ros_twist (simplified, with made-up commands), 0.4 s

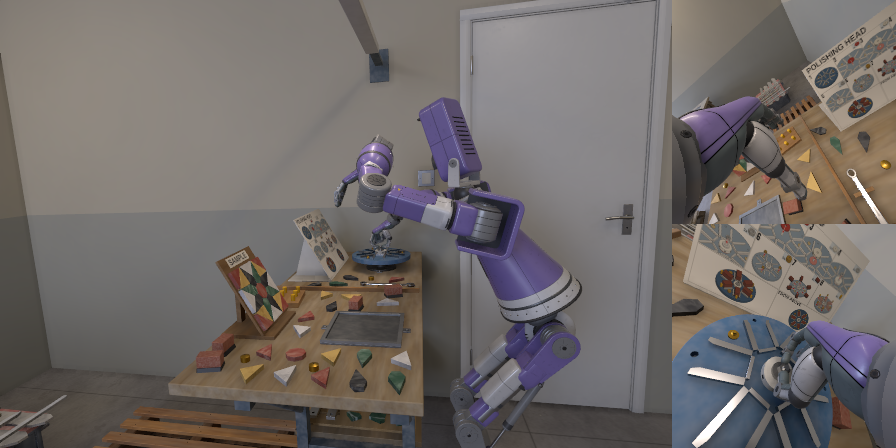R 427 -444 90, -1 0 -100, 96 -26 -1, 4, tips 17 33 106, 22 60 108, 7 44 65, -10 41 57. L 478 -79 342, 0 0 -100, -100 0 0, 96, tips 15 12 123, 21 -106 124, 4 -106 125, -13 -107 122. Base. Camera 228 1347 480, 22 -96 -15, -98 -21 -5

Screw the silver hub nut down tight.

right_twist: {linear: {x: -0.004, y: 0.001, z: 0.002}, angular: {x: 0.01, y: -0.02, z: -1.92}}
right_gripper: {position: 0.000}
right_thumb: {thumb_x: 0.000, thumb_y: 0.000, thumb_z: 0.000}
right_index: {index_x: 0.000, index_y: 0.000, index_z: 0.000}
right_middle: {middle_x: 0.000, middle_y: 0.003, middle_z: -0.002}
right_ring: {ring_x: 0.000, ring_y: 0.006, ring_z: -0.004}
left_twist: {linear: {x: 0.000, y: 0.000, z: 0.000}, angular: {x: 0.00, y: 0.00, z: 0.00}}
left_gripper: {position: 0.096}
left_thumb: {thumb_x: 0.000, thumb_y: 0.000, thumb_z: 0.000}
left_index: {index_x: 0.000, index_y: 0.000, index_z: 0.000}
left_middle: {middle_x: 0.000, middle_y: 0.000, middle_z: 0.000}
left_ring: {ring_x: 0.000, ring_y: 0.000, ring_z: 0.000}
cmd_vel: {linear: {x: 0.000, y: 0.000}, angular: {z: 0.000}}
